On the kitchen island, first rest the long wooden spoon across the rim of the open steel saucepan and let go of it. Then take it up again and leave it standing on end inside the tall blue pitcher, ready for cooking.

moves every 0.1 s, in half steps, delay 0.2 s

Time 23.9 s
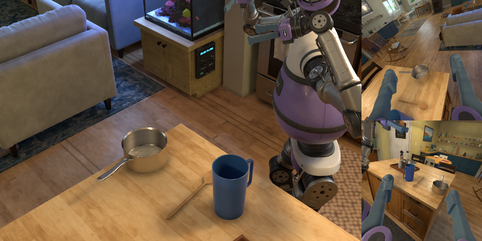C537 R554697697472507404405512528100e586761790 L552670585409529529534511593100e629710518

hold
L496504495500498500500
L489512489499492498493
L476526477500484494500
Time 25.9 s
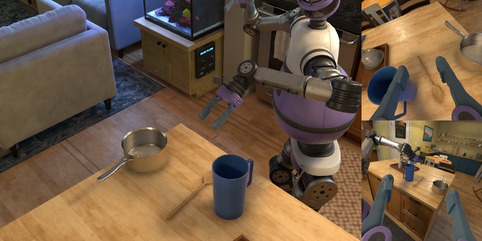C537 R554697697472507404405512528100e586761790 L512736543435557450440502580053e611692525

L487616483505482496500
L488610485505484496500
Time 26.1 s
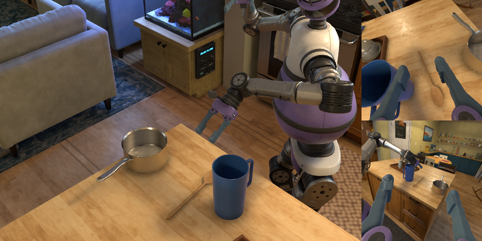C537 R554697697472507404405512528100e586761790 L510749541440559446434501575051e605694525

L489602487504488499496
L490588491504490499500
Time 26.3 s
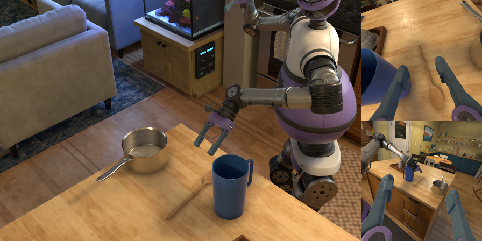C537 R554697697472507404405512528100e586761790 L508761539444561443429501571051e598695527

L493572492504490499500
L495548493502494499500
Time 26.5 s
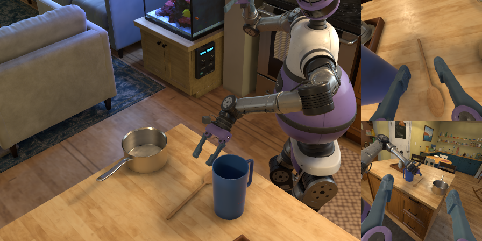C537 R554697697472507404405512528100e586761790 L507772538447562442426501567047e592697529

L499530496502498499500
L499514498
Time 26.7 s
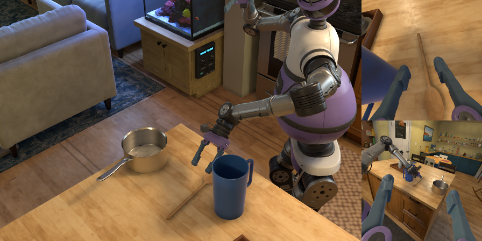C537 R554697697472507404405512528100e586761790 L507778537449562440424501565047e588699530

L500506500
L500502500500500500500
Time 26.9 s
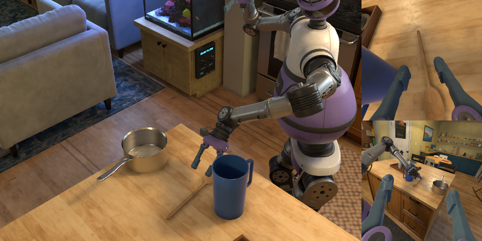C537 R554697697472507404405512528100e586761790 L507779537449562441424500565047e587699530

hold
hold
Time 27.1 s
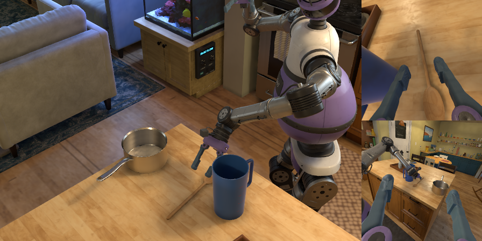C537 R554697697472507404405512528100e586761790 L507780537449562441424500565047e587699530

L498504501502500499500
L497514499503498497497
L496530495506498493500
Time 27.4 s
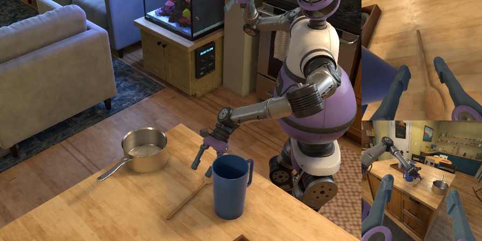C537 R554697697472507404405512528100e586761790 L507780537449563441424500565047e587700530

L493548492510500492494
L492556490510500492500
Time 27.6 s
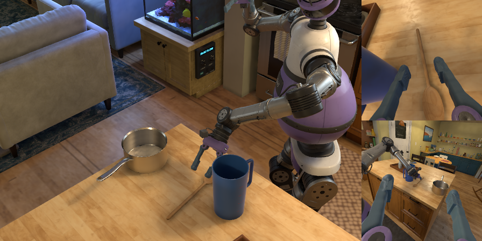C537 R554697697472507404405512528100e586761790 L506783537451565442423500564047e586700530

L493554492507500495496
L493548494506500498500
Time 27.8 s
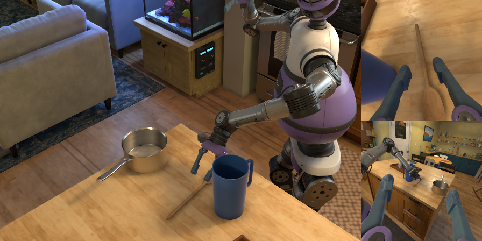C537 R554697697472507404405512528100e586761790 L505788536453568444423500564041e583702531

L496538495
L497526497
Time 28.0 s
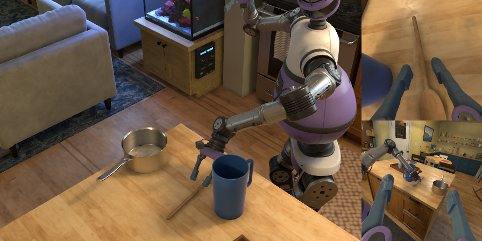C537 R554697697472507404405512528100e586761790 L504793535454570445423500564037e581704532

L497516499
L499508498
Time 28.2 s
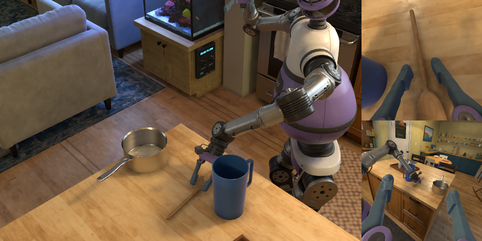C537 R554697697472507404405512528100e586761790 L504797534455571446423500564037e580706532

hold
L499506498500500500463
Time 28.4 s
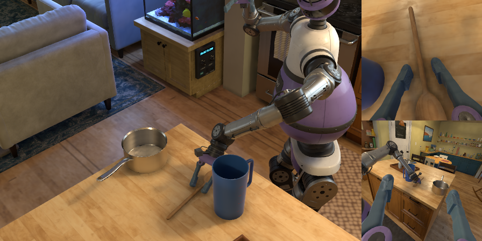C537 R554697697472507404405512528100e586761790 L504798534454570445423500564037e579706532

hold
hold
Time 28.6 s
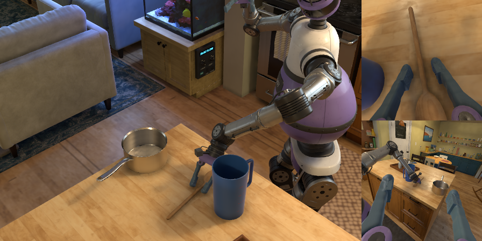C537 R554697697472507404405512528100e586761790 L504798534454570445423500564037e579706532

hold
hold
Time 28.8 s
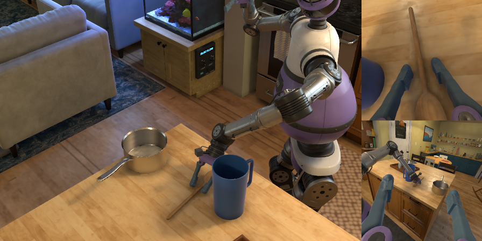C537 R554697697472507404405512528100e586761790 L504798534454570445423500564023e579706532

L500504500
hold
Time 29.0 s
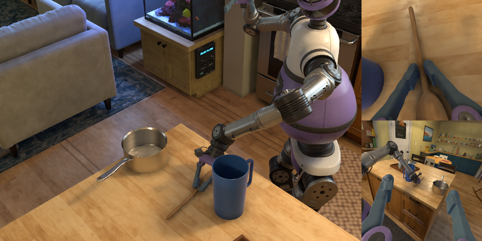C537 R554697697472507404405512528100e586761790 L504798534454570445423500564009e579706532

hold
L498492501
L495476504500504500500
L490448508500508500500e518472497
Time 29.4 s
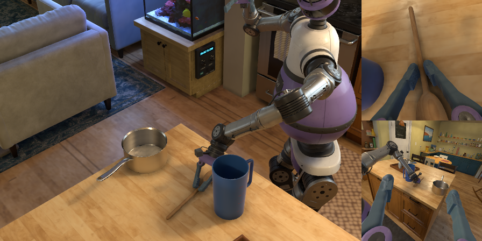C537 R554697697472507404405512528100e586761790 L504798534454570445423500564009e579706532

L486426514500510500500
L477406519500514500500
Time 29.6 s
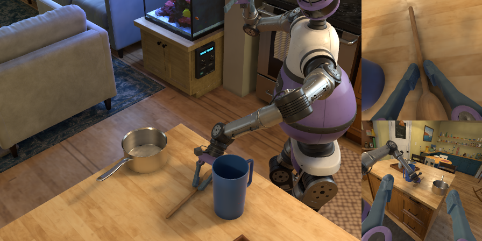C537 R554697697472507404405512528100e586761790 L503795535453570446425500566009e582703532

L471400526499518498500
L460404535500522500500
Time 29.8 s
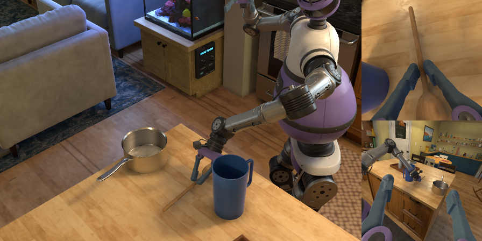C537 R554697697472507404405512528100e586761790 L501786537451570449428500569009e585699531

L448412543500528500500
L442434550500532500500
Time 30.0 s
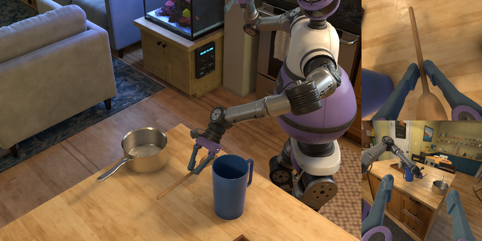C537 R554697697472507404405512528100e586761790 L498775540447571453433500575000e587695532

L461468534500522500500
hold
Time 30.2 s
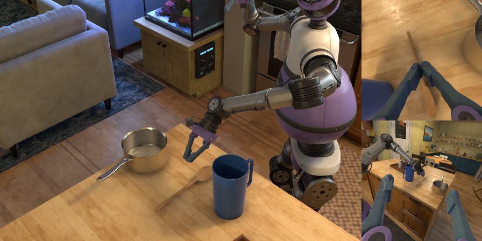C537 R554697697472507404405512528100e586761790 L491765545442571459442500582000e587691534

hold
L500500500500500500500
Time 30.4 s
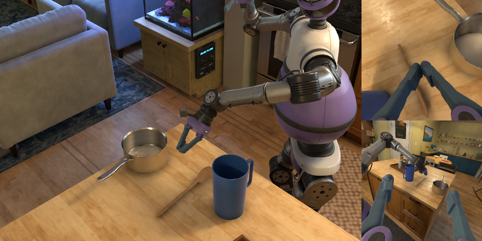C537 R554697697472507404405512528100e586761790 L488763548440571463448500585000e586691534

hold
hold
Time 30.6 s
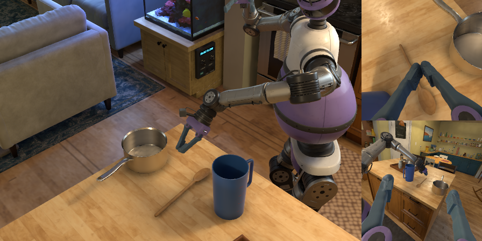C537 R554697696472507404405512528100e586761790 L488763548440571463448500585000e586691534

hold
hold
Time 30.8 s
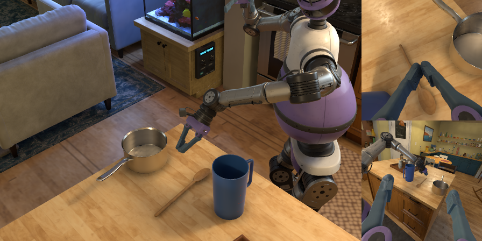C537 R554697697472507404405512528100e586761790 L488763548440571463448500585000e586691535

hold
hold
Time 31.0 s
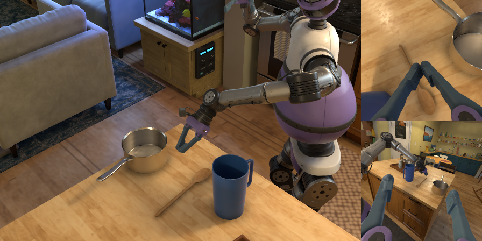C537 R554697697472507404405512528100e586761790 L488763548440571463448500585000e586691535

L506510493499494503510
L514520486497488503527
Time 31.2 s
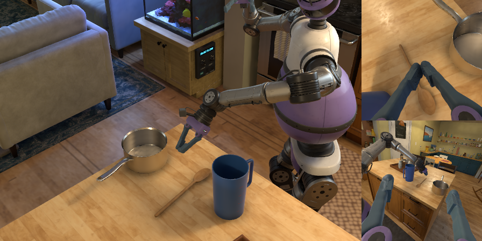C537 R554697697472507404405512528100e586761790 L488763548440571463448500585000e586691535

L525536476494478507500
L533550468493470509530
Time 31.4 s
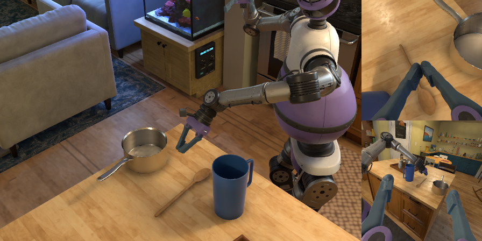C537 R554697697472507404405512528100e586761790 L489765547440570461445500584003e586692534

L530556472493470509500
L521552477495476508506
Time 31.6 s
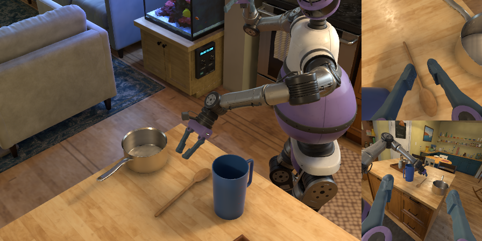C537 R554697697472507404405512528100e586761790 L492769544442567453438501578032e584694534

L514540486496484506500
L508524493496490501500
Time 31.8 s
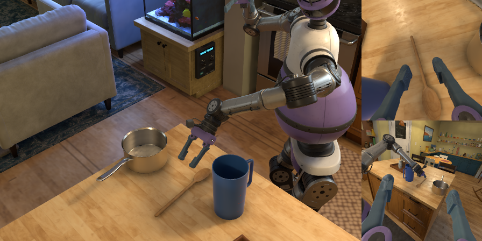C537 R554697697472507404405512528100e586761790 L495775541446564446429500571045e581696535

L503510497
hold
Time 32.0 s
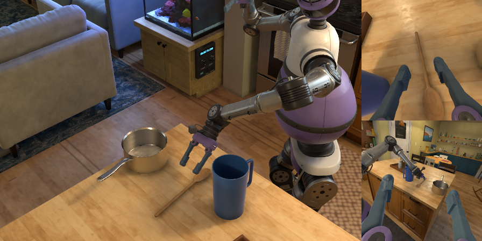C537 R554697697472507404405512528100e586761790 L496779540447562442426500567046e579697536

hold
L499510498504500499500
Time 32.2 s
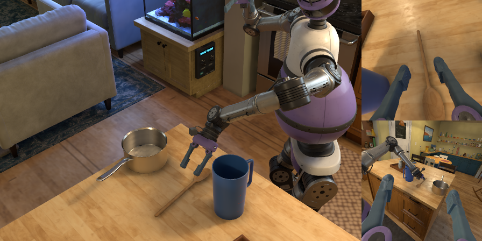C537 R554697697472507404405512528100e586761790 L497780539448562441425500566046e578697536

L497522497505500496500
L495538493508500493500
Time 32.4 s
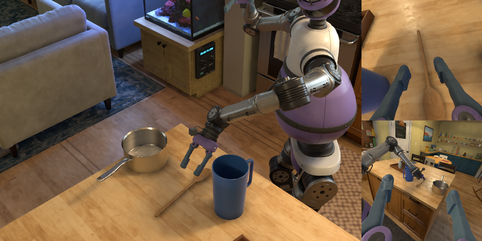C537 R554697697472507404405512528100e586761790 L497780539448562441425500566046e578698536

L493550492510500492494
L495554491508500493500
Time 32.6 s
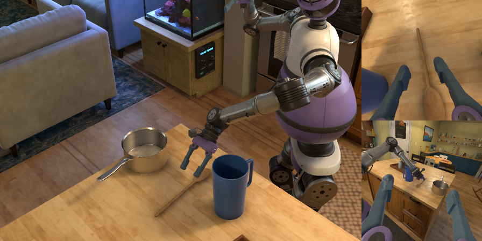C537 R554697697472507404405512528100e586761790 L496783539449565443425500566046e577699536

L493550494505500496492
L494542496504500499500
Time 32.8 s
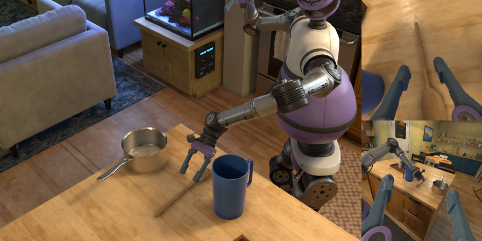C537 R554697697472507404405512528100e586761790 L496789538452568445425500566041e575702537

L496534495
L499522496
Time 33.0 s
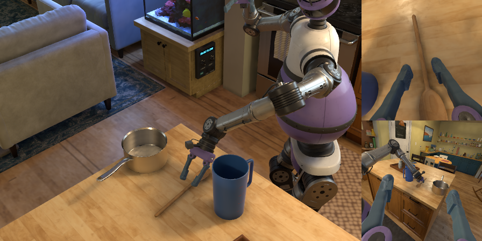C537 R554697697472507404405512528100e586761790 L495794537453570446425500566037e573704537

L499512498
L500506500
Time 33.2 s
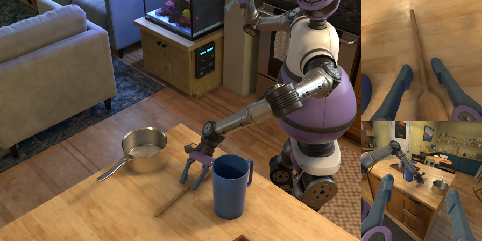C537 R554697697472507404405512528100e586761790 L494798537453570446425500566037e572705538

hold
L500506500500500500490
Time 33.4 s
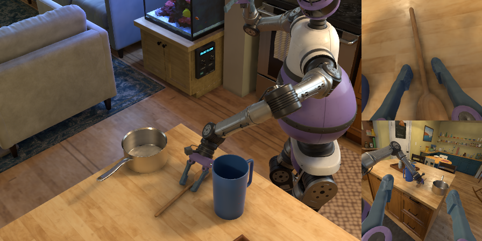C537 R554697697472507404405512528100e586761790 L494798537453570446425500566037e572705538

L500506500502500499490
L500506500502500499490
hold
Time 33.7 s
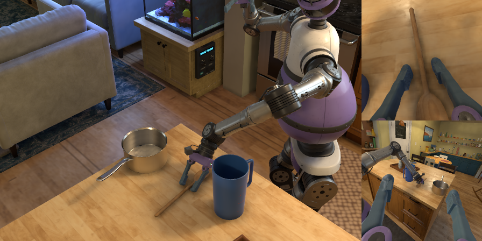C537 R554697697472507404405512528100e586761790 L494798537453570446425500566037e572705538

L498506501500500500471
hold
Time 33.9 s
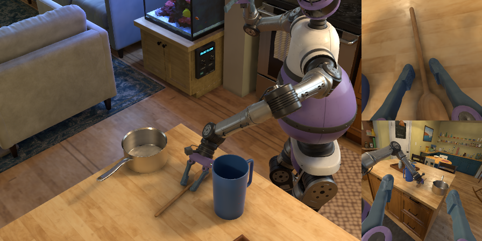C537 R554697697472507404405512528100e586761790 L495798536453570446425500566028e572705538

hold
hold
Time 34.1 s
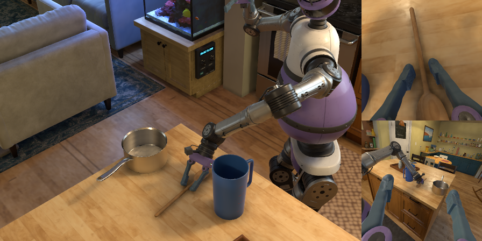C537 R554697697472507404405512528100e586761790 L494798537453569446425500566012e572705538

hold
hold
